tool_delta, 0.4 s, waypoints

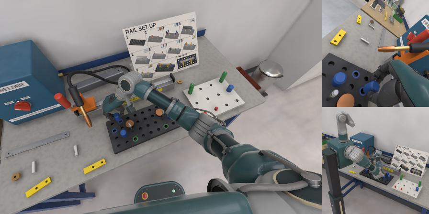R -208 620 319, 1 100 0, -97 1 -23, 20, tips 16 30 124, 24 65 125, 7 65 125, -10 43 56, -22 42 51. Base. Head -9 59. Camera 700, 0 86 51, 100 0 0

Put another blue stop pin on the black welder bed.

R500500506500499500485t502524491i498488496m499487495r500500500l500500500 B500500500
